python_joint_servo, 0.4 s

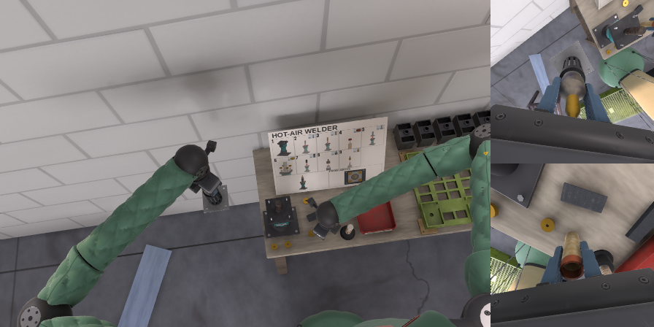R joints 68 38 -116 117 53 -66 58, 510 -105 58, 0 0 -100, 54 -84 0, 26. L joints 82 55 -84 119 86 -91 7, 675 228 436, 0 -1 -100, -84 -54 0, 37. Torso joints 890. Camera 209 124 1621, 39 -2 -92, -32 -94 -11
right.servo_j([1.186, 0.669, -2.019, 2.038, 0.933, -1.147, 1.008])
right.gripper.move(0.026)
left.servo_j([1.432, 0.952, -1.462, 2.079, 1.492, -1.592, 0.126])
left.gripper.move(0.037)
torso.move(0.890)

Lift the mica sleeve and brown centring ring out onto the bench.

right.servo_j([1.186, 0.669, -2.019, 2.037, 0.935, -1.146, 1.006])
right.gripper.move(0.046)
left.servo_j([1.433, 0.952, -1.462, 2.079, 1.493, -1.593, 0.126])
left.gripper.move(0.029)
